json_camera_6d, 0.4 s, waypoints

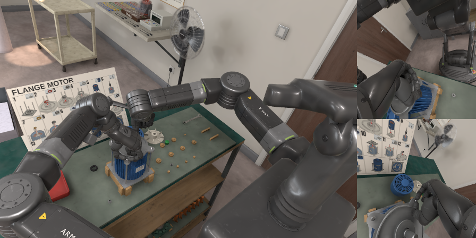R -156 51 893, -18 80 57, 8 -56 82, 0, tips 18 34 106, 19 55 107, 7 44 72, -10 40 64, -21 39 58. L -168 137 784, -16 76 63, -99 -13 -10, 0, tips 17 -34 106, 19 -56 108, 6 -43 74, -10 -41 65, -21 -39 59. Base. Camera 1664, 17 -76 -62
{"right": {"position": [-0.156, 0.051, 0.893], "rotation": [-0.981, -0.188, -0.038, 0.076, -0.564, 0.822], "gripper": 0.000, "thumb": [0.018, 0.034, 0.106], "index": [0.019, 0.055, 0.107], "middle": [0.007, 0.044, 0.072], "ring": [-0.010, 0.040, 0.064], "little": [-0.021, 0.039, 0.058]}, "left": {"position": [-0.168, 0.137, 0.784], "rotation": [-0.005, 0.636, -0.772, -0.987, -0.126, -0.097], "gripper": 0.000, "thumb": [0.017, -0.034, 0.106], "index": [0.019, -0.056, 0.108], "middle": [0.006, -0.043, 0.074], "ring": [-0.010, -0.041, 0.065], "little": [-0.021, -0.039, 0.059]}, "base": [0.000, 0.000, 0.000]}

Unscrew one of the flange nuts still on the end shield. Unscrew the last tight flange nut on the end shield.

{"right": {"position": [-0.158, 0.050, 0.893], "rotation": [-0.870, 0.183, -0.457, -0.474, -0.564, 0.676], "gripper": 0.000, "thumb": [0.018, 0.040, 0.104], "index": [0.020, 0.050, 0.105], "middle": [0.007, 0.044, 0.068], "ring": [-0.009, 0.040, 0.060], "little": [-0.020, 0.040, 0.055]}, "left": {"position": [-0.171, 0.137, 0.784], "rotation": [0.536, 0.606, -0.589, -0.833, 0.266, -0.485], "gripper": 0.000, "thumb": [0.019, -0.040, 0.104], "index": [0.020, -0.049, 0.105], "middle": [0.006, -0.043, 0.068], "ring": [-0.010, -0.041, 0.061], "little": [-0.021, -0.039, 0.056]}, "base": [0.000, 0.000, 0.001]}
